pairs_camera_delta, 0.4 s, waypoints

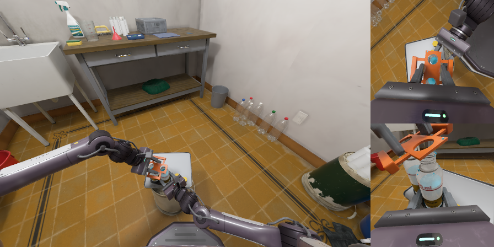R -111 294 685, -61 -20 77, 75 -46 48, 49. L -139 214 608, 50 53 69, -19 84 -50, 41. Base. Camera 1149, 0 -72 -69

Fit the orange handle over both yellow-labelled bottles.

R: position x=+0 y=+1 z=+0 grip=-4 | L: position x=+0 y=+7 z=+8 rotation rx=+0.0 ry=+0.1 rz=+0.1 grip=-6 | base forward=+0 left=+0 turn_left=+0.0
